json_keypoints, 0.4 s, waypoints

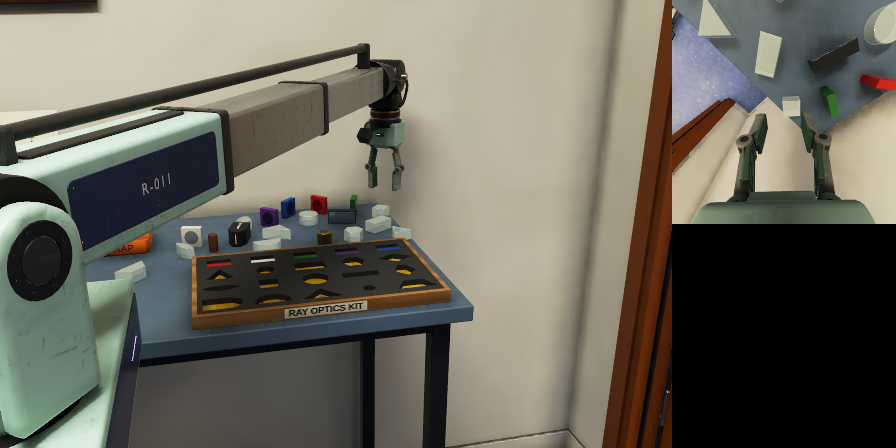R 627 826 82, 0 0 -100, -76 65 0, 44. Base. Camera 235 -493 462, 20 92 -33, 98 -21 -2
{"arm": {"points": [627.3, 826.4, 202.4, 651.3, 805.1, 82.4, 603.0, 846.8, 82.3]}, "base": [0.0, 0.0, 0.000]}

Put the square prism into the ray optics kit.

{"arm": {"points": [624.3, 841.1, 182.4, 648.6, 820.2, 62.4, 599.9, 861.5, 62.3]}, "base": [-0.6, 0.1, 0.000]}
